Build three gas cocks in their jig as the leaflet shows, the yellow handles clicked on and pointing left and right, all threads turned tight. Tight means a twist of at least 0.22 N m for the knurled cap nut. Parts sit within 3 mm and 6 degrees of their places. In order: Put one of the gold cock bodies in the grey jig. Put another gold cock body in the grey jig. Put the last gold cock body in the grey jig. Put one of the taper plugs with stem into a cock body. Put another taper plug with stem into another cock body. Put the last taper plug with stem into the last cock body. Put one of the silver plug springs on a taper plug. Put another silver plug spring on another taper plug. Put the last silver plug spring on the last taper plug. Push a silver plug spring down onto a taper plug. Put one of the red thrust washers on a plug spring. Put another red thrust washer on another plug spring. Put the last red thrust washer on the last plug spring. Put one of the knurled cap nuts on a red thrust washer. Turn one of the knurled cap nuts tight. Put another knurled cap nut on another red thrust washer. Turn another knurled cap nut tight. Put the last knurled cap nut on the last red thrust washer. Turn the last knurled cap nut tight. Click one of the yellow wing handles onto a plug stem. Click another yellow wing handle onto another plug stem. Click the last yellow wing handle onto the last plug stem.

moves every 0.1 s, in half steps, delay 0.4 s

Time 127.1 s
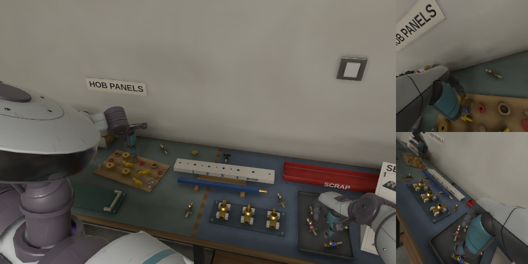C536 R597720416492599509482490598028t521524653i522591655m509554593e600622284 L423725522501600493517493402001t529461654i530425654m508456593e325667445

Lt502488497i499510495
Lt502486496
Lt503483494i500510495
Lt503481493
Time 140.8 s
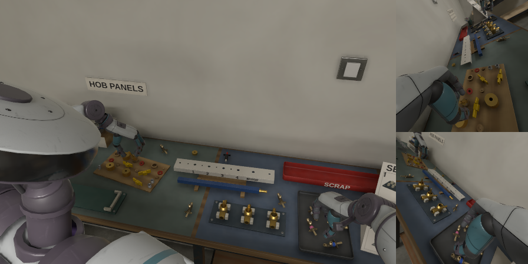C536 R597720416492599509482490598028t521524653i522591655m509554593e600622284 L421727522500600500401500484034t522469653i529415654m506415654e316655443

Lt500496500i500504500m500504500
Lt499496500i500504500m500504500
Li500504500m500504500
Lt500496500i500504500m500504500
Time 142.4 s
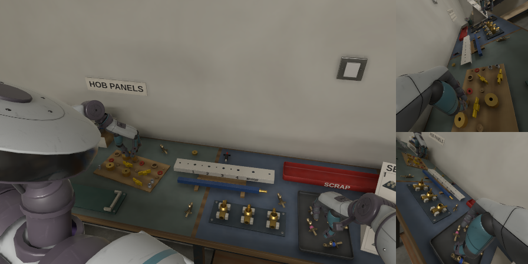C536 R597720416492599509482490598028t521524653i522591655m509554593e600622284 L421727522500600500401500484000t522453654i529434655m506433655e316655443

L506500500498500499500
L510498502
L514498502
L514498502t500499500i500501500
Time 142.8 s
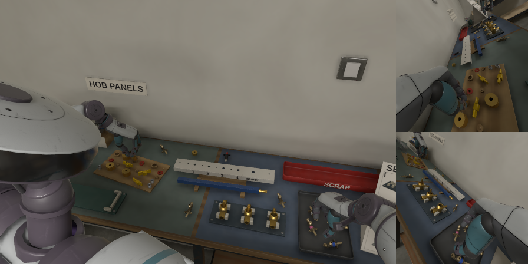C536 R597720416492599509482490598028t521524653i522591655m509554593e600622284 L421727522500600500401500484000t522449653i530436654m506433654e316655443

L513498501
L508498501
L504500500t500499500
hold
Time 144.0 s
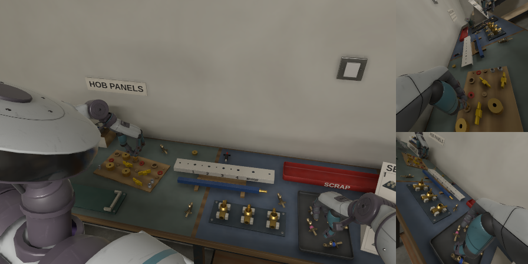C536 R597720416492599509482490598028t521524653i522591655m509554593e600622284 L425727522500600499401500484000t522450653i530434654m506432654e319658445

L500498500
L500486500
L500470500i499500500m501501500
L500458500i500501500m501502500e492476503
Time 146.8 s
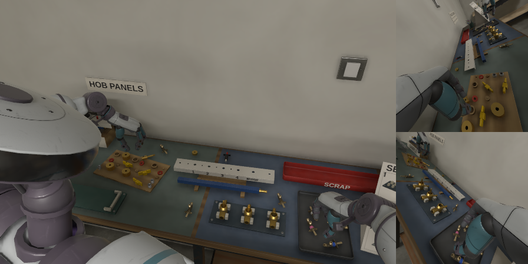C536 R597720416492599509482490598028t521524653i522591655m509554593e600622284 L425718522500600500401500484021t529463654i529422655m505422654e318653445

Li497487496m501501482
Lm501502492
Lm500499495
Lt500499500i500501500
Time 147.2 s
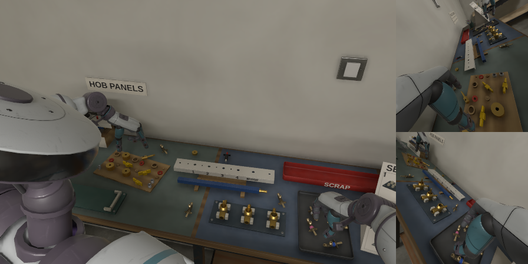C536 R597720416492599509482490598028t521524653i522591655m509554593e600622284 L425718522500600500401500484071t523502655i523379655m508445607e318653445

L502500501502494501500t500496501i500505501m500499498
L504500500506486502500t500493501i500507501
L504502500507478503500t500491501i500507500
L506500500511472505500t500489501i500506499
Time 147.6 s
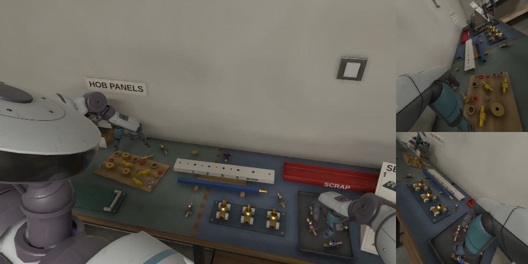C536 R597720416492599509482490598028t521524653i522591655m509554593e600622284 L425718522500600500401500484084t521514652i522373654m508446594e318653445

L508500501511468505500t500489500
L511500500511468505500t500489500i500505499
L511502500510468506500t500489499i500506499
L510502502510468506500t500490500i500509500
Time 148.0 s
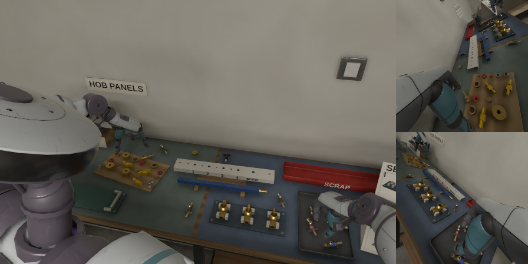C536 R597720416492599509482490598028t521524653i522591655m509554593e600622284 L425718523498600503404499473070t522505653i522385656m509446593e316652445

L510502502510468508500t500489500i500510500
L510502502510468508500t500489500i500511500
L510502502510466508500t500490500i500511500
L510502502509466510500t500491500i500511500
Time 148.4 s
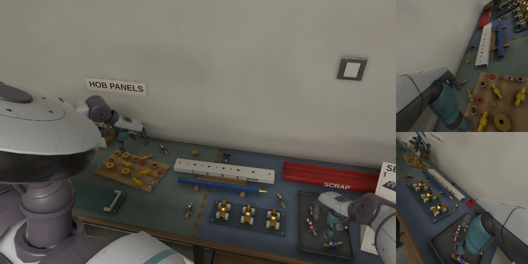C536 R597720416492599509482490598028t521524653i522591655m509554593e600622284 L427719523492599509413497451052t522491653i522393655m509446593e315651444

L512502503508468512500t500491500i501511500
L512502503506468511500t500491500i501511500
L512502503506468511500t500491500i501506500
L510502502506468511500t500492500i501506500
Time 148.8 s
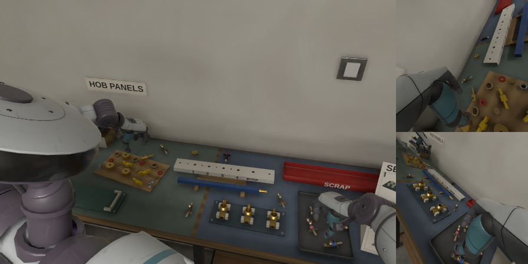C536 R597720416492599509482490598028t521524653i522591655m509554593e600622284 L428719524484598513427497431034t522479653i522406655m509446593e317654445

L509502504505468513500t500499499i500504499m500500499e550532520
L511502505503466514500t500501500i500501500m499500500e556530523
L511502505503466514500t500499500i500501500m499500500
L512504503503468514500t500499500m500500501
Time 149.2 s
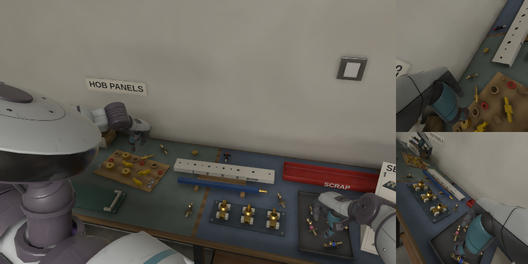C536 R597720416492599509482490598028t521524653i522591655m509554593e600622284 L430719524474596512445496416018t522469653i523417655m509446593e325662448

L511506505501468513500t500495499i500505499m501500498
L511504505501468513500t500499500i499500500m501500500
L509506504500468515500t500499500i500501500
L511506505498468514500t500497499i500503499m500500499
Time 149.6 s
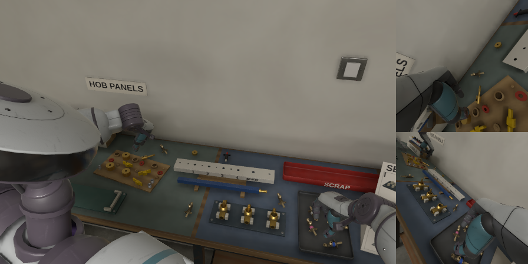C536 R597720416492599509482490598028t521524653i522591655m509554593e600622284 L432720525464593507468494406015t522467653i523419655m508446593e335668452

L510506506497466514500t500499500i500499500m499500501
L510508506497466514500
L508510506497468514500m500500501
L508510506497470514500e567504517
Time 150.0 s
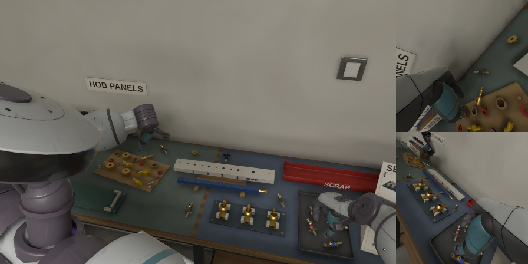C536 R597720416492599509482490598028t521524653i522591655m509554593e600622284 L433720526455589498491493401012t522465653i523421655m509446592e348674456

L511514505495472513500e552466532
L511518505495474511500e540428545
L504520506497480507500e527428539
L500520504498488504500e517456522
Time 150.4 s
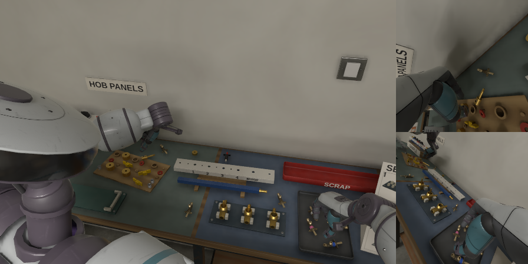C536 R597720416492599509482490598028t521524653i522591655m509554593e600622284 L435722527450585485516491402011t522464653i523420655m508446593e362678459

L498524499499494502500e508486507
L499522497
L500514500
L500508500
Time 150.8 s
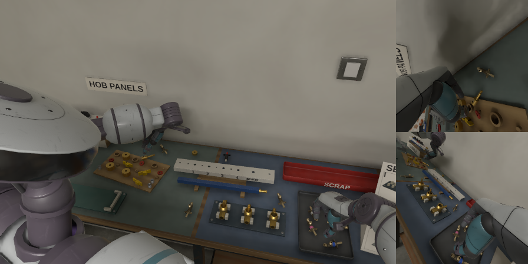C536 R597720417492599509482490598028t521524653i522591655m509554593e600622284 L436725527447581474532491406012t522464653i523420655m509446593e371668466

L502504501
hold
hold
hold
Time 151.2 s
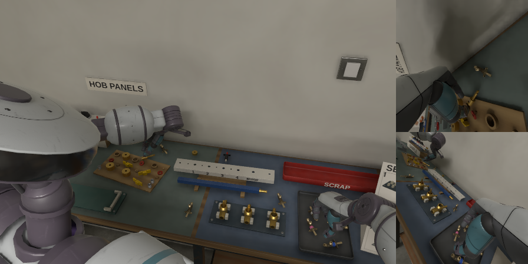C536 R597720416492599509482490598028t521524653i522591655m509554593e600622284 L436729527447580473534491406012t522464653i523420655m509446593e372666467

L508516501500504500500
L514530503500506500500
L513526501
L504508502
hold
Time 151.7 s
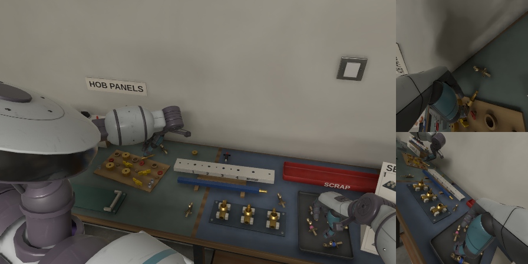C536 R597720416492599509482490598028t521524653i522591655m509554593e600622284 L436730527447581473534491406012t522464653i523420655m509446593e372667467

hold
hold
hold
L500502500
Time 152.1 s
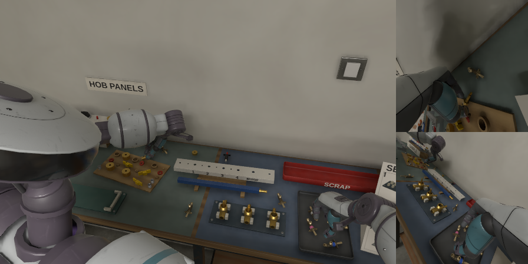C536 R597720417492599509482490598028t521524653i522591655m509554593e600622284 L438734528446580474532491406012t522464653i523420655m509446593e374669467

L498508499
L496510498
L496512500498500499500
L496510500
L496512498
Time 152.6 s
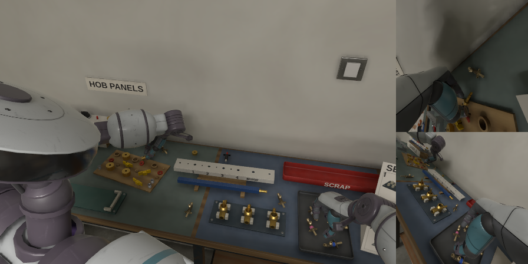C536 R597720416492599509482490598028t521524653i522591655m509554593e600622284 L438734528447581474532491406012t522464653i523420655m509446593e374669467

L496510498
L498506499
L498502499
hold
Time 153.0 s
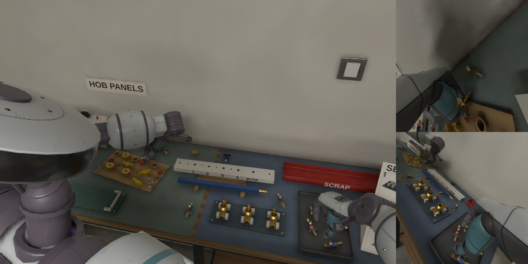C536 R597720416492599509482490598028t521524653i522591655m509554593e600622284 L437736528447581474532490406012t522464653i523420655m509446593e374669466

hold
Lt500499500i500501500
Lt500496500i500504500
hold
Lt500496500i501504500
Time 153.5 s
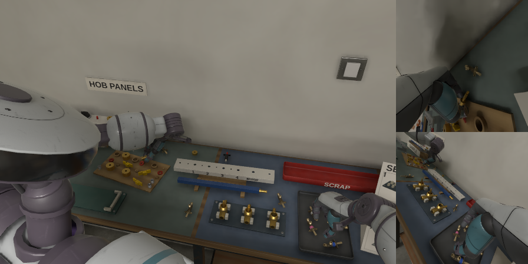C536 R597720416492599509482490598028t521524653i522591655m509554593e600622284 L437737527447581474532490406012t522464653i523420655m509446593e373670466

Lt500496500i501504500
Li500504500
Lt501500500i500501500
Lt501494498i501506498m500500498
Lt501488496i502512496m500501496
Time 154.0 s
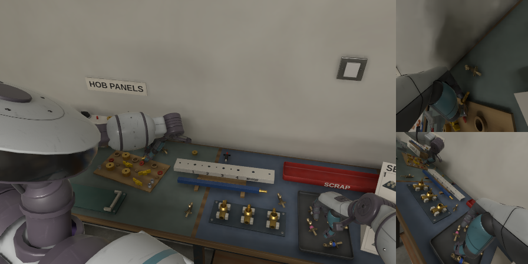C536 R597720416492599509482490598028t521524653i522591655m509554593e600622284 L437737527447581474532490406007t521461653i524424655m509446593e373670466

Lt502484495i503515495
Lt502484495m500500496
Lt502484495i502516494m500500496
Lm500500496
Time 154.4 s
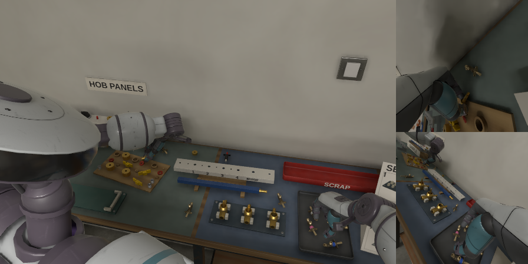C536 R597720416492599509482490598028t521524653i522591655m509554593e600622284 L437737527447581474532490406005t521461653i524425655m509446593e373670466

Lm500500496
Lm500500496
L500498500
L500488500m500500496
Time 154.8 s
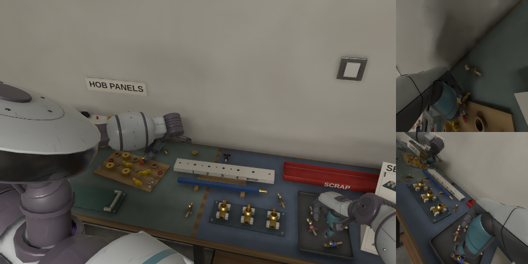C536 R597720416492599509482490598028t521524653i522591655m509554593e600622284 L437737527447581474532490406002t521459652i525426655m509446587e373670466

L500476500
L500464500
L500460500t503484496m500499498
L502464501
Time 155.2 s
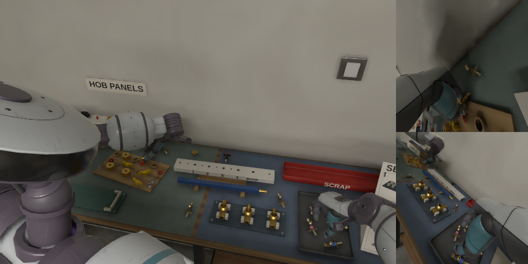C536 R597720416492599509482490598028t521524653i522591655m509554593e600622284 L437737527447581474532490406002t521459652i524427654m509446583e373670466

L502472501t504483495i503516494m500498499e497484507
L500484500e498488506
L500492500
hold
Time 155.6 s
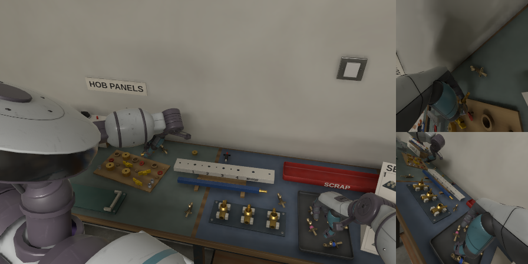C536 R597720416492599509482490598028t521524653i522591655m509554593e600622284 L437731527447581474531490406003t521459652i524427654m509446580e372668466

hold
L500500500501500498500
L500498496505496489500
L499496491508490475500
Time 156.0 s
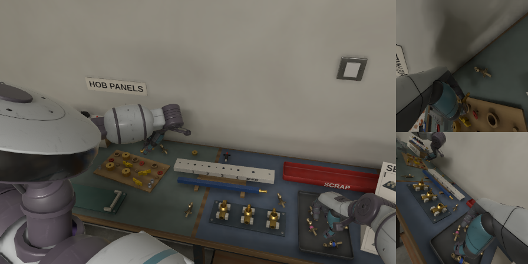C536 R597720416492599509482490598028t521524653i522591655m509554593e600622284 L437727527447581474531490406004t521459653i525427654m509444579e372666467

L499496487514486460500
L498496484518482451500
L497496481519480447500
L498498480522480446500e409502465
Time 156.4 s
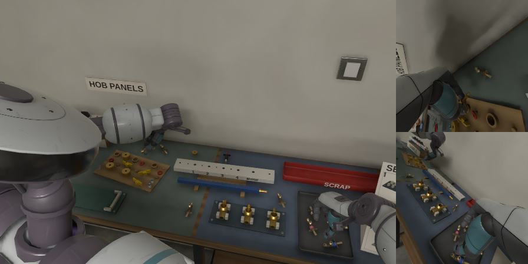C536 R597720417492599509482490598028t521524653i522591655m509554593e600622284 L437727527452584475533490406004t521459653i525427654m509444579e370666467

L500500478524480447500e408498460
L500500478524478447500e410498457
L501502477526478448500e414498456
L499504476529480449500
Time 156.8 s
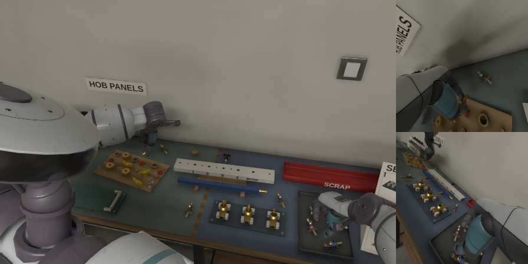C536 R597720416492599509482490598028t521524653i522591655m509554593e600622284 L439727524486598483541490409004t521459653i525427654m509444579e355668462

L502504475531480450500
L504504476531480450500
L504508474532480453500
L504512474533480455500
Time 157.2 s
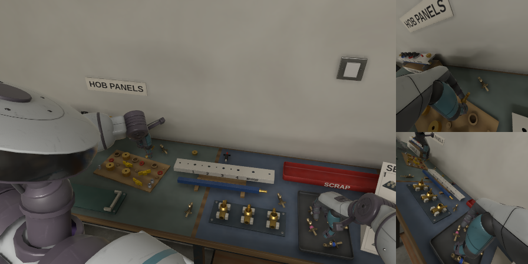C536 R597720416492599509482490598028t521524653i522591655m509554593e600622284 L441727520523597503551490415004t521459653i525427654m509444579e337668453

L508516475529484462500e478528465
L509522478523488470500e492532473
L509520484516492483500e501528483
L507520488507496492500
